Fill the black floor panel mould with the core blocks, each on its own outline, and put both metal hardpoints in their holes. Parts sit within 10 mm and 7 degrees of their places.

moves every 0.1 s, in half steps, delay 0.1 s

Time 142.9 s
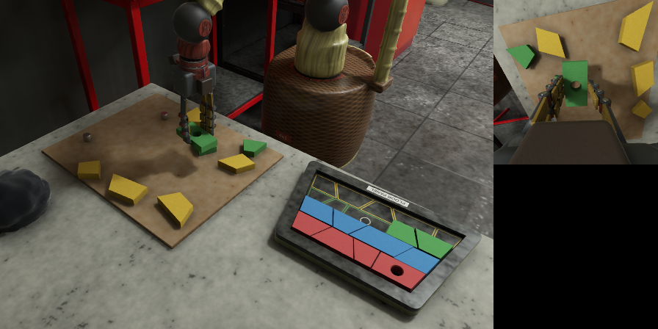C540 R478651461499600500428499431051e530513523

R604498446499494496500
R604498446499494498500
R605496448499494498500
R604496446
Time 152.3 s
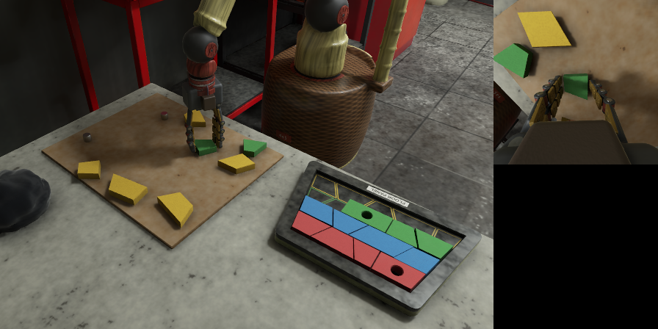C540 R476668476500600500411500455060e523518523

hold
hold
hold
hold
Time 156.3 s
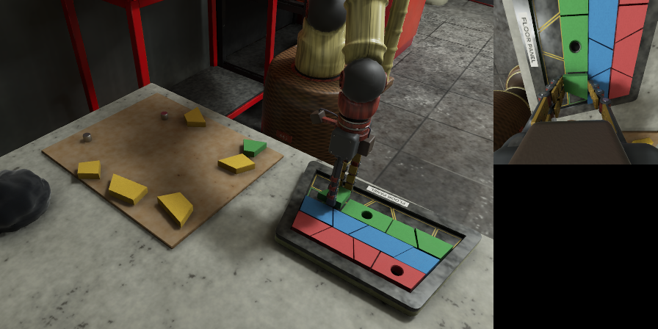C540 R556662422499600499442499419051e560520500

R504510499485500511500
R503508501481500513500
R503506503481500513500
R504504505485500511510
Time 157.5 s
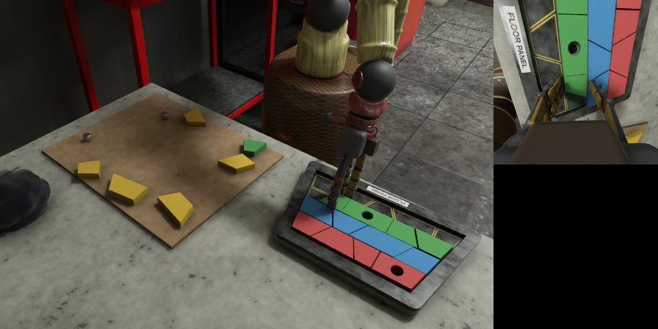C540 R557664422488598483443479421060e563519505

R487454517502496499500
R472444535504492499500
R449450557505488496500
R434466573507486496500
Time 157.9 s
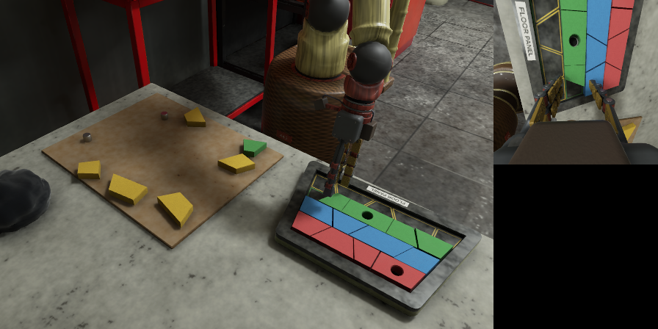C540 R552655428490598484447482417060e560512514

R425482584507484496500
R423492585508484497500
R422498587510484499500
R423500587510484499500
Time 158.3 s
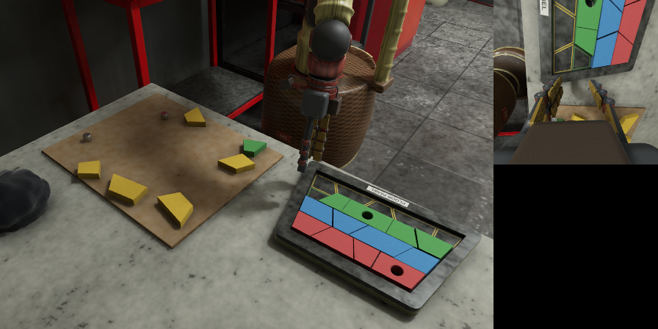C540 R536653445495599488457487411060e554508525

R423502587510484499500
R422506587510484499500
R423514585510484499500
R426518582508484499500
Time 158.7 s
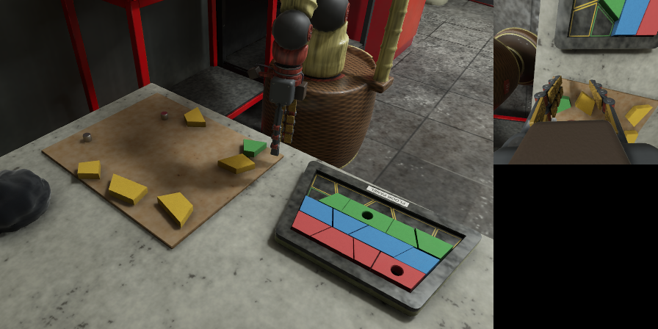C540 R521654463499600494467494406060e549507531

R437524570508484499500
R451526556508486499500
R468524538509490501500
R482516523507494502500
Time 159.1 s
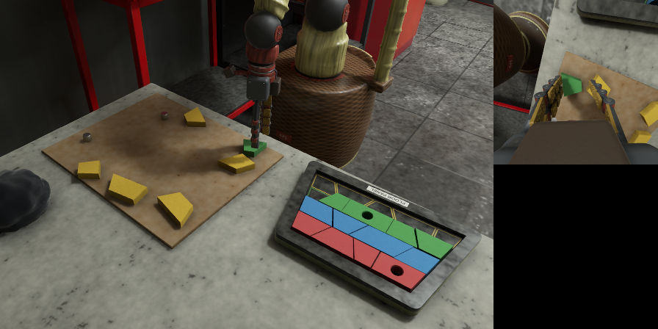C540 R510659474501600498477499403060e544508531

R493508511503496501500
hold
hold
hold
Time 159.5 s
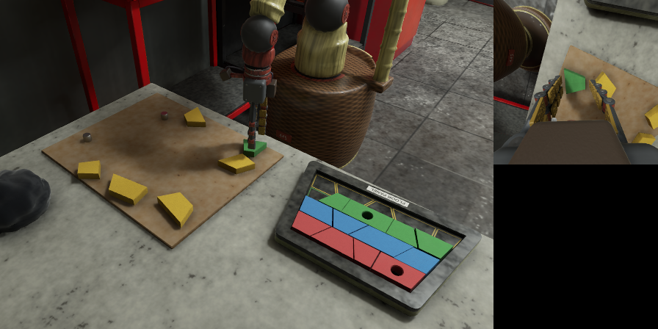C540 R509661475500600500479500402060e543509530

R499508503
R497518505
R497526505
R497528503
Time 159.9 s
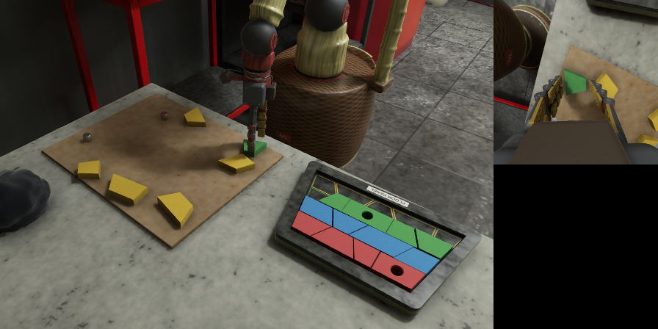C540 R509664476500600500479500402060e541510528

R499522503
R501514502
R501504502
hold
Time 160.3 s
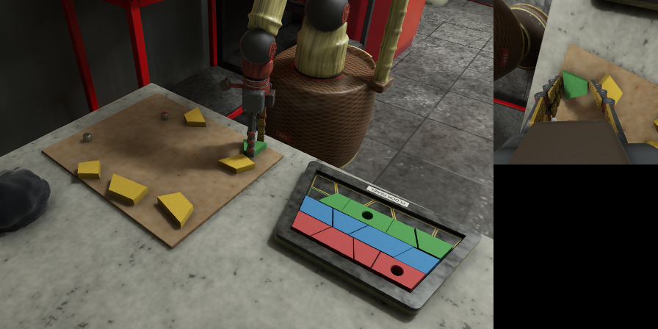C540 R509668476500600500479500402060e540512525

hold
R499496503500500500485
hold
hold
hold
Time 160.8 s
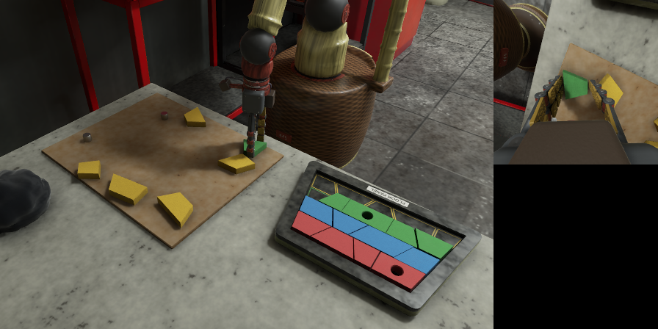C540 R509668476500600500479500402053e540512525

hold
hold
hold
R501498502500500500492
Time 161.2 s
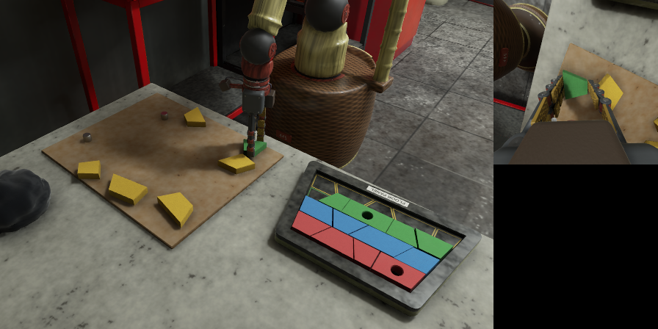C540 R509668476500600500479500402051e540512525

R501496502
R501484502
R500468500
R506444494500500500504
R518428484
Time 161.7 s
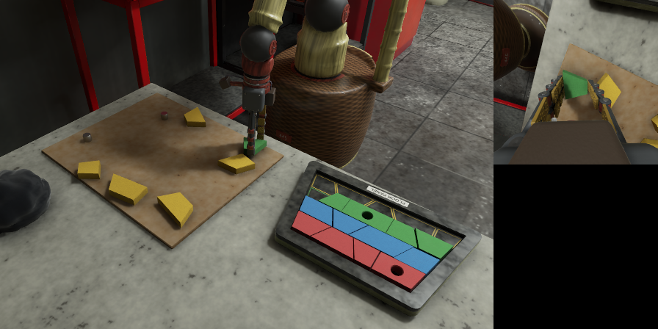C540 R509664475500600500478500402050e542509529

R539430458500504500500
R559448432500512500500
R573470415499518498500
R575486408499520498500
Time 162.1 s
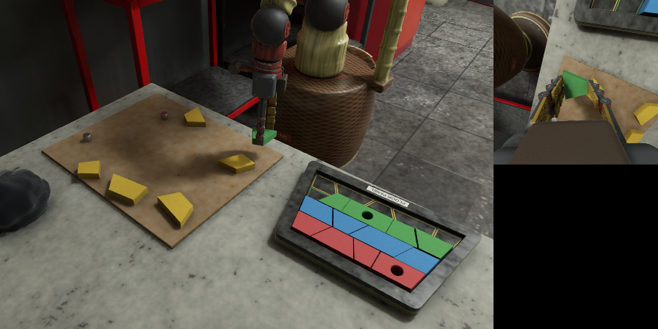C540 R518652465499600500473500404050e549507529

R577496409499522496500
R577502409497524497500
R576506411497524497500
R575512414497522499500
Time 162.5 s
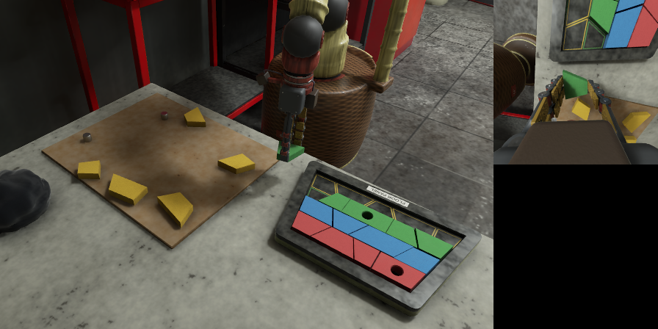C540 R533652446499600501458500409051e552510517

R565520423497522499500
R552524441497520499500
R534522461497516497500
R520514479499512498500
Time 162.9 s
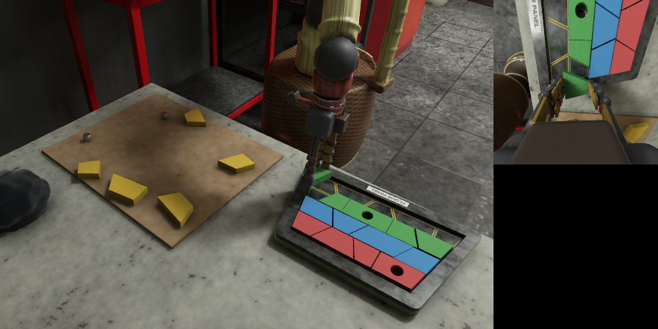C540 R546656431499600500445500416051e556515507

R508506493
R502502499
hold
hold
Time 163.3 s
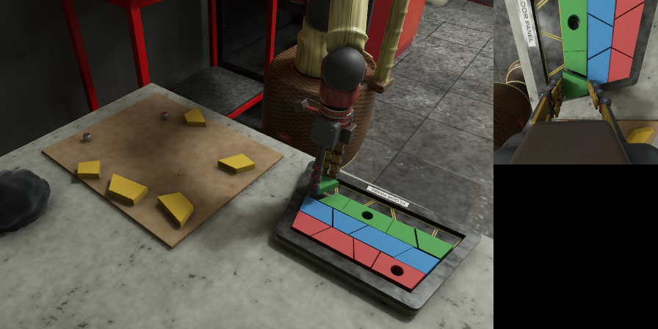C540 R547658429500600501442500419051e556516505

R499502503
R499508503
R499512503
R501514502
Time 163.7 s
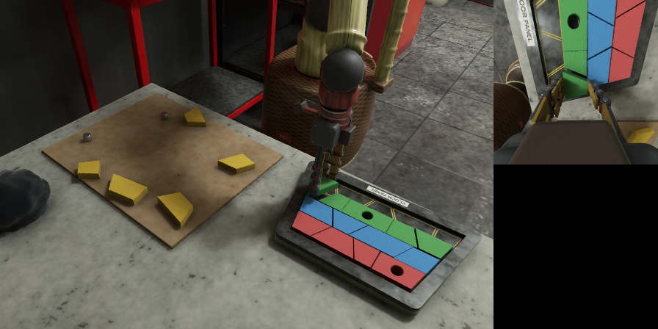C540 R547660429500600501442500419051e556517504

R500512500
R500510500496500501500
R502506499491500505500
R503504503486500509500
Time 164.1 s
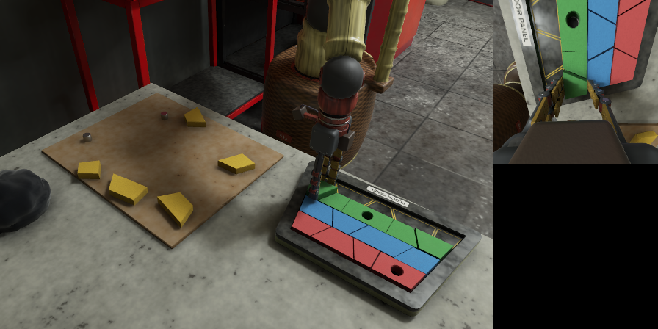C540 R547663428499600499442499419051e556518503

R503502508483500512500
R499504509481500513500
R498504507483500512500
R501502504486500509510
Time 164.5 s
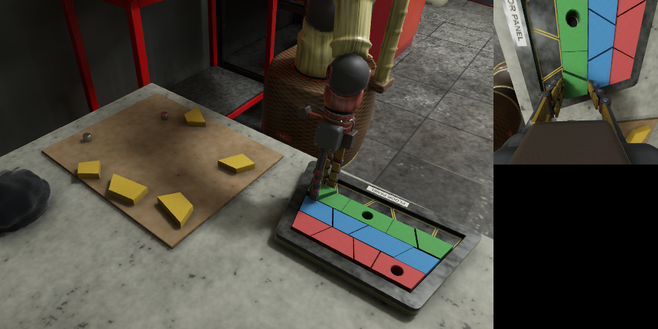C540 R547664429491599487442484420051e559517508

R503498501491500505509
hold
hold
hold
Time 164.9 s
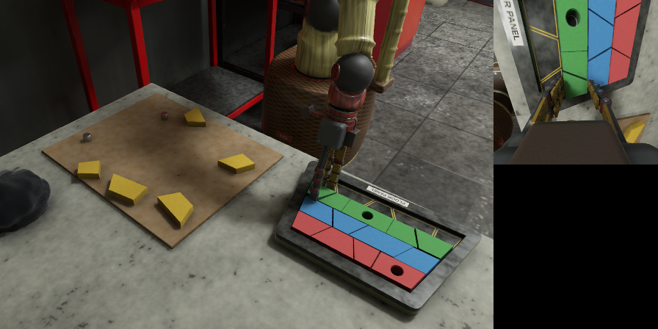C540 R548665429488598482443478421059e559516509

hold
hold
R499484503
R497470503
R478452505502502499500
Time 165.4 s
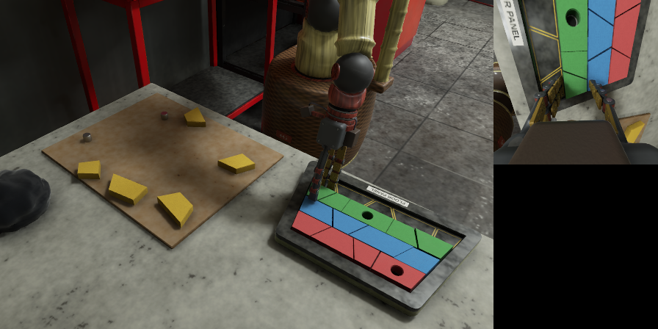C540 R548663429488598482443478421060e559515511

R455444511504508499500
R424450513504512499500
R399466515503514497500
R387484516503516497500
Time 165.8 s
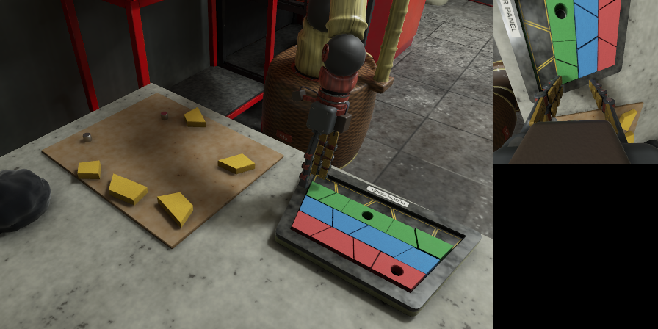C540 R537654431488598485438481424060e554512515

R386492517504516499500
R386496519504516499500
R386496519504516499500
R384498520504516499500
